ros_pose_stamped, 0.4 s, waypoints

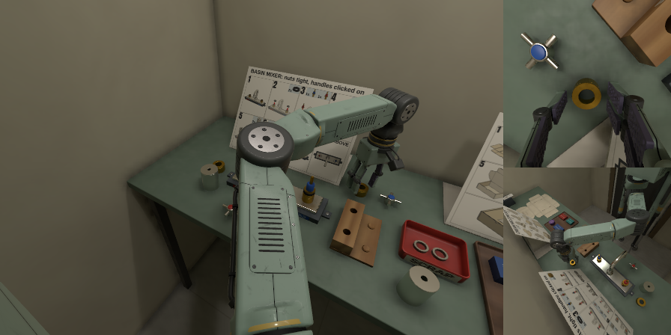R 837 26 40, 0 0 -100, -71 71 0, 55. Base. Head 31 40. Camera 229 44 524, 66 40 -64, 52 -86 0
pose: {position: {x: 0.8374, y: 0.0259, z: 0.0398}, orientation: {x: 0.381, y: -0.924, z: -0.002, w: 0.001}}
gripper: {position: 0.0554}
base: {forward: 0.0000, left: 0.0000, turn_left: 0.000}
head: {pan: 0.544, tilt: 0.691}

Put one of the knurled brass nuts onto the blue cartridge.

pose: {position: {x: 0.8375, y: 0.0259, z: 0.0229}, orientation: {x: 0.382, y: -0.924, z: -0.001, w: 0.000}}
base: {forward: 0.0000, left: 0.0001, turn_left: 0.000}
